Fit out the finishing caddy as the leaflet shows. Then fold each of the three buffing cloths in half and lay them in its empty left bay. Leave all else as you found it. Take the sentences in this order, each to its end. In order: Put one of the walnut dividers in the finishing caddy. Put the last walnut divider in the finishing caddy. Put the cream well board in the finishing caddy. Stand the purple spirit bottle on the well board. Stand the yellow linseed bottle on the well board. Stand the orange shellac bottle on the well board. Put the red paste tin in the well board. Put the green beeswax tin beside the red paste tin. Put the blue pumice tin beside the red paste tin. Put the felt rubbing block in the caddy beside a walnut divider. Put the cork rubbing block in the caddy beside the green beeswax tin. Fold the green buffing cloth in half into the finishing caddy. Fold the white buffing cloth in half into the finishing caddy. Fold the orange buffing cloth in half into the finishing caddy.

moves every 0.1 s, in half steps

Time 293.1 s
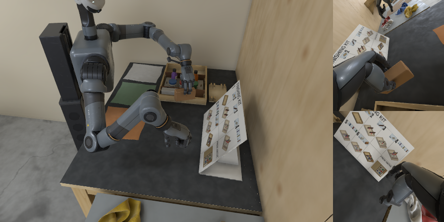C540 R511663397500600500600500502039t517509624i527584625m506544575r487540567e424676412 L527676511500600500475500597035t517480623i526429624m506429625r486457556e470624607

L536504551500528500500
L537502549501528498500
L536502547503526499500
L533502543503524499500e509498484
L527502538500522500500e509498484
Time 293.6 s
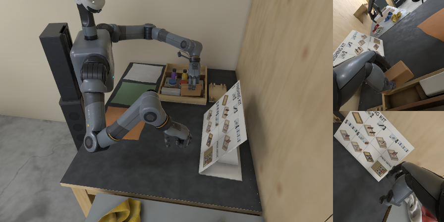C540 R511663397500600500600500502039t517509624i527584625m506544575r487540567e424676412 L537677524500600500499500600035t517480623i526429624m506429625r486457556e471626604

L523502532500518500500e506500487
L520502529501514498500
L518500523503512499500
L514500517502510501500
L510500513500508500500
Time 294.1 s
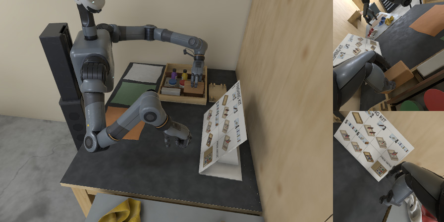C540 R511663397500600500600500502039t517509624i527584625m506544575r487540567e424676412 L542678532500600500514500599035t517480623i526429624m506429625r486457556e473626600

hold
L501498503
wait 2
L500500500
L501502503
L500504504501502498500
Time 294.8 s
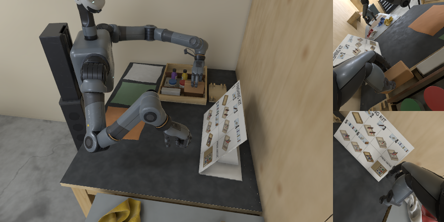C540 R511663397500600500600500502039t517509624i527584625m506544575r487540567e424676412 L543678532501600500515500599035t517480623i526429624m506429625r486457556e474626600

L500506504
L502508505501500498500
L502508505
L502508505501500498500
L500508504
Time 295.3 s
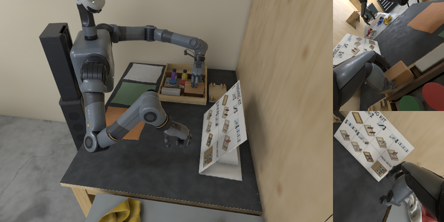C540 R511663397500600500600500502039t517509624i527584625m506544575r487540567e424676412 L543680534502600501516499599035t517480623i526429624m506429625r486457556e473627600

L501510503
L499510502
L500510500
L500510500
L500510500
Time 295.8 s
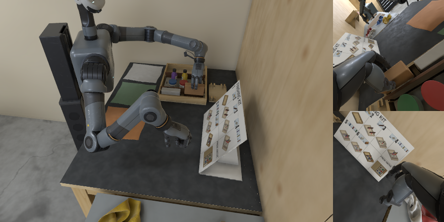C540 R511663397500600500600500502039t517509624i527584625m506544575r487540567e424676412 L543683534502600501516499599035t517480623i526429624m506429625r486457556e473629600

L499510502
L500510500
L498510499
L498510499
L500510500
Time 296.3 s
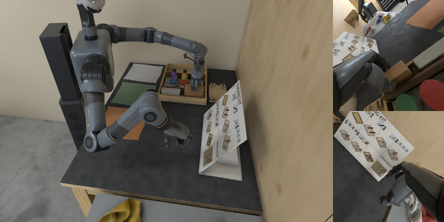C540 R511663397500600500600500502039t517509624i527584625m506544575r487540567e424676412 L543686534502600501516499599035t517480623i526429624m506429625r486457556e473630600

L500510500
L500510500
L500510500
L500510500
L500510500
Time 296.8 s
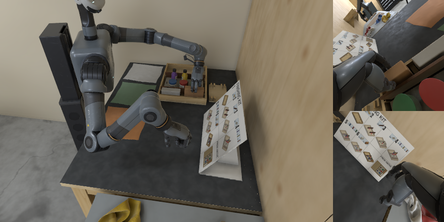C540 R511663397500600500600500502039t517509624i527584625m506544575r487540567e424676412 L543688534502600501516499599035t517480623i526429624m506429625r486457556e473631599

L500510500
L499510502
L499510502
L500508500
L498504499
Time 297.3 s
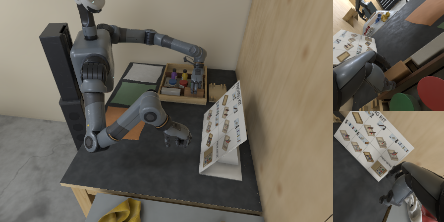C540 R511663397500600500600500502039t517509624i527584625m506544575r487540567e424676412 L543691534502600501516499599035t517480623i526429624m506429625r486457556e473633599

L500500500t500483497m500510497
hold
hold
hold
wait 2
Lt502484497i500507499m500509497
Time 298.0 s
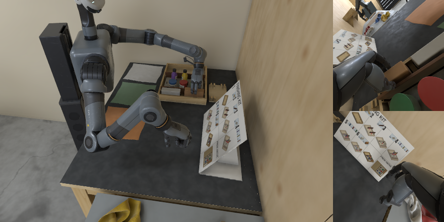C540 R511663397500600500600500502039t517509624i527584625m506544575r487540567e424676412 L543691534502600501516499599035t516480624i526429624m506429625r486457556e473633599

Lt501493499i500503500m500504499
L500498500t500501500i500499500m500499500
hold
Lt500501500i500498500m500498500
Lt500502500i500498500m500498500
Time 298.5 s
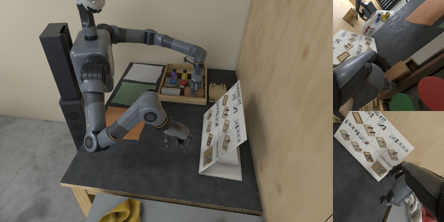C540 R511663397500600500600500502039t517509624i527584625m506544575r487540567e424676412 L543691534502600501516499599039t516482624i526427624m506427625r486457556e473633599

Lt500504500i500496500m500496500
Lt500503500i500496500m500495500r500501505
Lt501501500
Lr500501505
Li500499500r500501505
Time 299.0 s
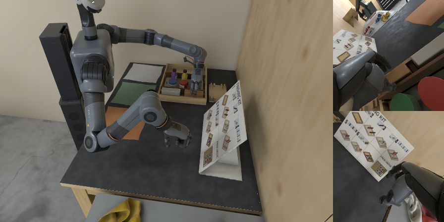C540 R511663397500600500600500502039t517509624i527584625m506544575r487540567e424676412 L543691534502600501516499599046t516485624i526423625m506422625r487459561e473633599

Lr500501505
Lr500501504
Lm500501500
Lr500500501
hold
L498498499
hold
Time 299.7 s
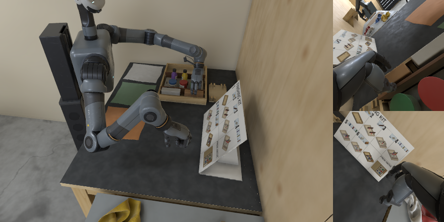C540 R511663397500600500600500502039t517509624i527584625m506544575r487540567e424676412 L543691534502600501516499599046t517485624i526422624m506422625r487460566e473633599

hold
hold
R500494500e500494500 L499494502e500494500
R500478500e500480500 L499480502e500480500
R500462500e501464498 L500462500e501464498
R497452501e503456497 L500452500e501456498
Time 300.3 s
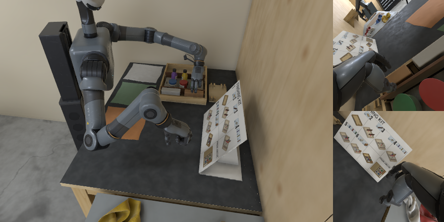C540 R511660397500600500600500502039t517509624i527584625m506544575r487540567e425671411 L543688534502600501516499599046t517485624i526422624m506422625r487460566e473628599

R497448501e503456497 L500448500e500454500
R500454500e503458499 L500454500e500456500
R502464501e499460502 L500464500e500460500
R500478500e493468506 L500478500e499470497
hold
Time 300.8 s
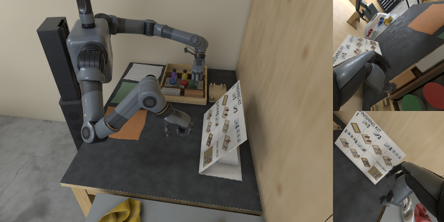C540 R511648397500600500600500502039t517509624i527584625m506544575r487540567e425661412 L543676534502600501516499599046t517485624i526422624m506422625r487460566e473617599

R500500500
hold
hold
hold
B498500502
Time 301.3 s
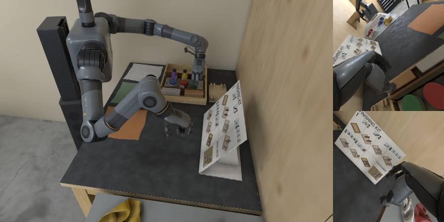C540 R511648397500600500600500502039t517509624i527584625m506544575r487540567e424660412 L543676534502600501516499599046t517485624i526422624m506422625r487460566e473617599

B490500510
B479500523
R495496502 L492496503 B468499537
B458498548
B449497556
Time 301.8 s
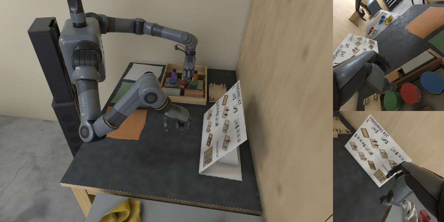C540 R510648407500600500599500512039t517509624i527584625m506544575r487540567e422660413 L528676546502600501506499600046t517485624i526422624m506422625r487460566e451617604

B442497561
R498500499 L498498499 B438496565
B435496569
B434496570
B436496568
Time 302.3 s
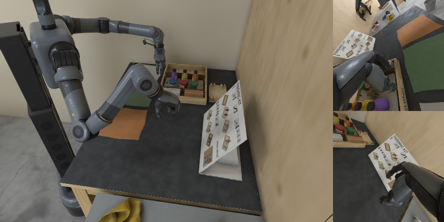C540 R501648428500600500594500534039t517509624i527584625m506544575r487540567e413660413 L487676568502600502483499599046t517485624i526422624m506422625r487460566e393617606

B440496564
B446497558
B453497548
B462498539
R503502499 L504502500 B473499527
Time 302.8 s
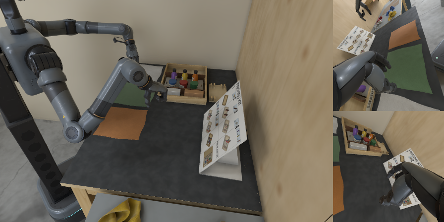C540 R487647447500600500583500555039t517509624i527584625m506544575r487540567e407660412 L440675579502600502460499592046t517485624i526422624m506422625r487460566e346617597

B485499514
R507504499 L507504499 B492499505
R506504501 B487499501
B472499501
L493494497 B459499500
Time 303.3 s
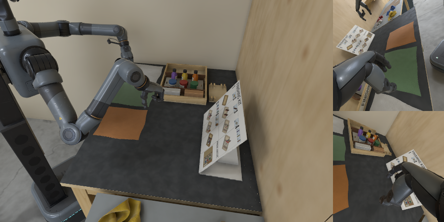C540 R483649446499600499582501558039t517509624i527584625m506544575r487540567e401660408 L433677577501600502457499590046t517485624i526422624m506422625r487460566e336617590

B455500498
B461500497
B474500498
hold
hold
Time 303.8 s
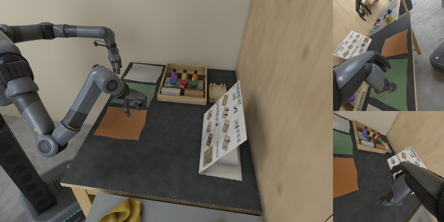C540 R468647431501600501582499557039t517509624i527584625m506544575r487540567e388660396 L418674563502600503458498591046t517485624i526422624m506422625r487460566e324617579

hold
hold
hold
hold
hold
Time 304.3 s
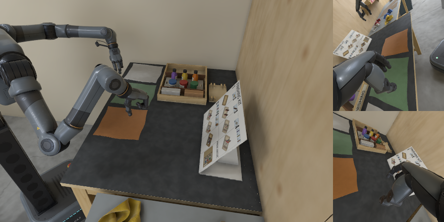C540 R469647432500600500582500558039t517509624i527584625m506544575r487540567e389660397 L419675564502600502458499591046t517485624i526422624m506422625r487460566e325617579

hold
hold
hold
hold
Rt500496500i500505501m500501508
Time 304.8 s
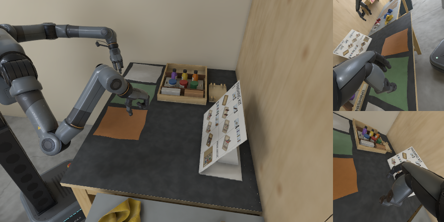C540 R469648433500600500582500558039t517509624i527584625m506544575r487540567e389660397 L419675565501600502458499591046t517485624i526422624m506422625r487460566e324617579

Rt500489500i501511501m500510528
Rt500483499i502518499m500537545
Rt500483498i502516498m500559539
Rt500488498m500546521
Rm500527503
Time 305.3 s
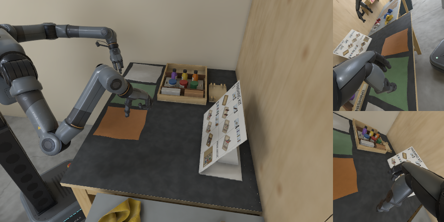C540 R469648433500600500582500558089t517491623i529604624m506587624r487540567e389660397 L419676565501600502458499591046t517485624i526422624m506422625r487460566e324617579

Rm500512500
hold
hold
hold
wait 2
Rt500503501 Lt500499500m500501500
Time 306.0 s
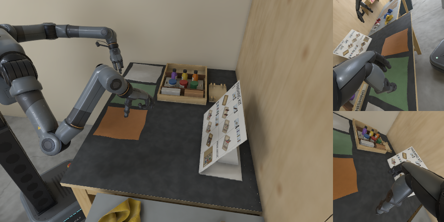C540 R469648433500600500582500558096t517487622i529606623m506606625r487540567e389660397 L419676565501600502458499591046t517485624i526422624m506422625r487460566e324617579

R499502506t500513502i499495501m500494499e499496493 L500500500500496500500i500501500
R501504513500498500500t500518502i499489502m500489500e498492486 L500502500500492500500
R500506520500496500500t500515501i499489501m500489500e497488481 L501502498500486500500t500499500
R499508526500494500500t500511500i499488500m500488500e500490489 L501502498500480500500
R502510536500492500500t500511500i499490500m500489500 L502504496500474500500
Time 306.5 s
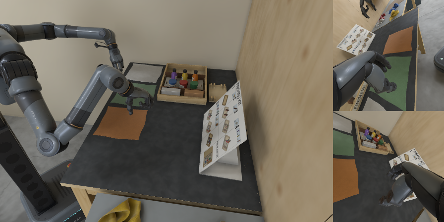C540 R470649437500600500580500560071t517506624i528593625m506594625r487540567e389658394 L419676564501600502449498586044t517484624i526423625m506423625r487460566e322617580

R503512543500490500500t500508500i499490500m500488500 L502506496498470499500
R502514551501490498500t500508500i499489500m500488500 L502508496498466499500
R501518557501490498500t500504500i499491500m500495500 L501506498500464500500
R501518562500488500500i500496500m500495500 L502506496500464500500
R504520565502486501500t500500499m500498500 L502506496500464500500
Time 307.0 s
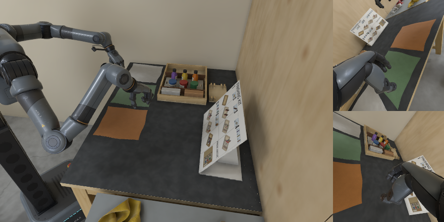C540 R470654453500600499573500569047t517516624i526578625m506579625r487540567e392659397 L420678563500600502422499563044t517484624i526423625m506423625r487460566e316617584

R503520567502486501500t500507499i500496499m500494499r500500498 L502506496500464500500
R503520567500486500500t500501500i500498500m500499500r500501500 L502506496498466499500
R503520567500486500500t500507499i500495499m500496499r500500499 L502506496498466499500e489494506
R503520567501486498500t500497500i500501500m500501500r500500501 L502506495500464500500
R502520564501488498500 L502506495500464500500
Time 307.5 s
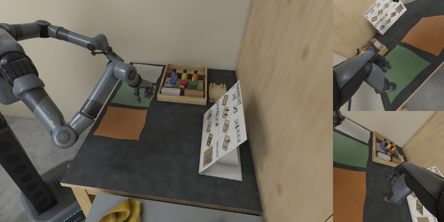C540 R471659470500600499564500577038t517521623i526575624m506575624r487540566e398658403 L421679562500600502407499537044t517484624i526423625m506423625r487460566e312616585

R502520564502488501500 L502508496500464500500
R501520566502486501500 L502506496498464499500
R502520569501486498500 L502506495498464499500
R503520567501486498500 L502506496500464500500
R501520566500486500500 L502506496500464500500
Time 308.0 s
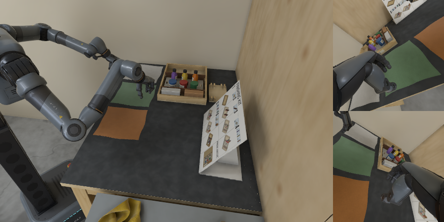C540 R472665490500600500553500585044t517517623i526577625m506577624r487540567e404658411 L421681561499600501400499500044t517484624i526423625m506423625r487460566e311621585

R501520566500486500500 L502508496500464500500
R503520567503488499500 L502506495500464500500
R503520567503488499500 L502506496498464499500
R501522566500486500500 L502508495498464499500e513514490
R503522563500486500500 L502510496500466500500
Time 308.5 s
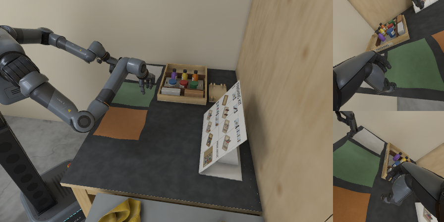C540 R472671508500600499541500591044t517517623i526577625m506577624r487540567e409657422 L422683560499600500406499467044t517484624i526423625m506423625r487460566e313626582

R503524563500488500500 L502512496500466500500
R501526562502488501500 L502514496500464500500
R499530561503488499500 L504516495500464500500
R501534557502490501500 L503518497500464500500
R500536555500490500500 L503520497500466500500
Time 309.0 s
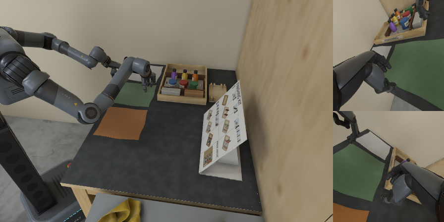C540 R473679525499600500531500595044t517517623i526577625m506577624r487540567e413656434 L422687559500600499422499437044t517484624i526423625m506423625r487460566e318632577

R501538553500490500500 L503522497500466500500
R499540552502492501500 L502524496500464500500
R499540548502492501500 L503524497498464499500e524516476
R497540540502492501500 L503524497499466497500e524514476
R499538537502494501500 L503524497501466498500e524516471
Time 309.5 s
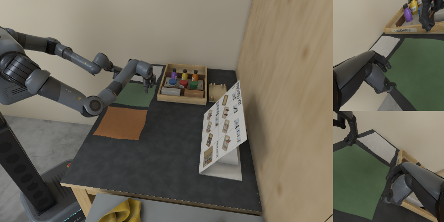C540 R472689537498600500524500597044t517517623i526577625m506577624r487540567e413655445 L423693558501600498444499417044t517484624i526423625m506423625r487460566e324637571

R498534534500494500500 L503526497500466500500e525516469
R499530532500496500500 L503524497500468500500
R499528526502496501500 L503522497500472500500
R498522523502496501500 L501518498500476500500
R500520520500496500500 L501516498500478500500
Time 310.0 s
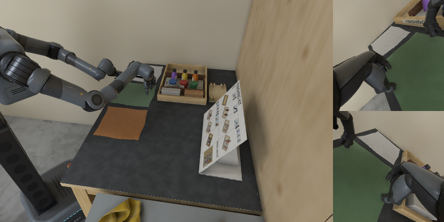C540 R472698545497600501519500598044t517517623i526577625m506577624r487540567e413653453 L424700558502600499472499404044t517484624i526423625m506423625r487460566e330641563

R499516517 L501512498501482498500
R498514514500498500500 L501510498501486498500
R500510511 L501508498500490500500
R501506507 L502504501500494500500
hold
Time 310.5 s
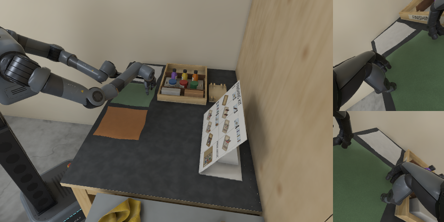C540 R472701549497600500518500598044t517517623i526577625m506577624r487540567e413651457 L425702558503600499482500402044t517484624i526423625m506423625r487460566e332643559

R499500502 L500500500
hold
hold
R498504499 L499504497
R498510499 L497508497
R498514499 L497514497
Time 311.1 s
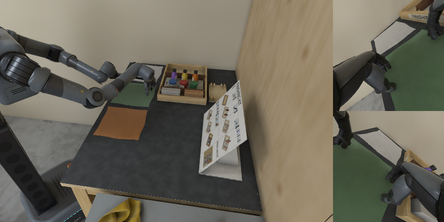C540 R472702549497600500518500598044t517517623i526577625m506577624r487540567e413652457 L425703557503600499482500402044t517484624i526423625m506423625r487460566e332643559

R499514497503498499500 L497516497
R499516497 L495516496
R499514497 L495514496
R498510499 L497510497502500501500
R498506499 L498508499
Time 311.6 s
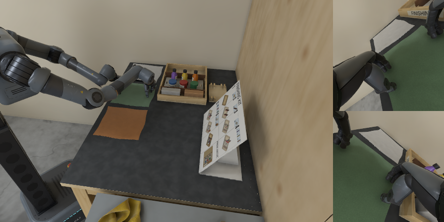C540 R472706548498600502517499599044t517517623i526577625m506577624r487540567e412652457 L424707556502600500482500402044t517484624i526423625m506423625r487460566e332645558

R500504500
hold
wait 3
R500502500 L500502500
R500504500 L500504500
R497506501 L501506498
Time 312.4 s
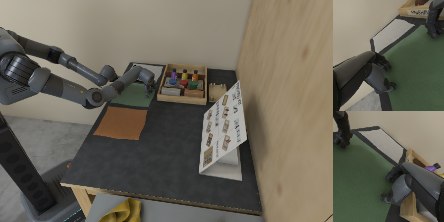C540 R472707548498600502517499599044t517517623i526577625m506577624r487540567e412652458 L424708556502600500482500402044t517484624i526423624m506423625r487460566e332645557

R498508499 L501506498
R498510499m500501501 L501508498
hold
Rt500500501
Rm500501501
L500508500
hold
